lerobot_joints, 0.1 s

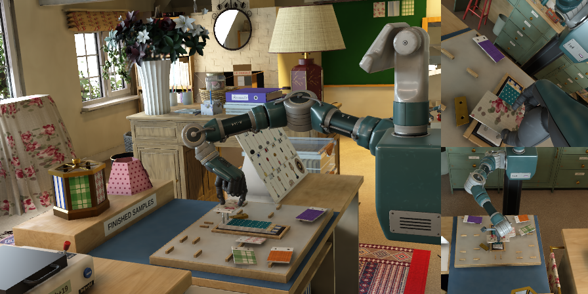R joints 106 22 -118 59 -48 111 30, 556 -152 107, 1 0 -100, -100 -4 -1, 25, tips 15 17 124, 15 70 125, 6 45 63, -10 42 56, -22 41 51. Torso joints 559. Camera -43 1227 597, 40 -89 -21, -91 -40 -6
{"j1.pos": 105.6, "j2.pos": 22.0, "j3.pos": -118.4, "j4.pos": 58.6, "j5.pos": -48.3, "j6.pos": 111.2, "j7.pos": 29.8, "grip.pos": 26, "thumb_x.pos": 15.3, "thumb_y.pos": 16.9, "thumb_z.pos": 124.3, "index_x.pos": 14.5, "index_y.pos": 69.7, "index_z.pos": 125.2, "middle_x.pos": 6.4, "middle_y.pos": 44.7, "middle_z.pos": 63.0, "ring_x.pos": -10.0, "ring_y.pos": 42.2, "ring_z.pos": 56.1, "little_x.pos": -21.8, "little_y.pos": 41.5, "little_z.pos": 50.8, "t1.pos": 559.1}

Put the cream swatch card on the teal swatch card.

{"j1.pos": 106.2, "j2.pos": 28.6, "j3.pos": -117.3, "j4.pos": 63.6, "j5.pos": -40.5, "j6.pos": 102.9, "j7.pos": 50.7, "grip.pos": 10, "thumb_x.pos": 16.2, "thumb_y.pos": 32.7, "thumb_z.pos": 121.4, "index_x.pos": 16.9, "index_y.pos": 53.0, "index_z.pos": 120.7, "middle_x.pos": 6.4, "middle_y.pos": 44.3, "middle_z.pos": 63.1, "ring_x.pos": -10.5, "ring_y.pos": 41.7, "ring_z.pos": 56.8, "little_x.pos": -21.5, "little_y.pos": 41.5, "little_z.pos": 50.7, "t1.pos": 559.0}
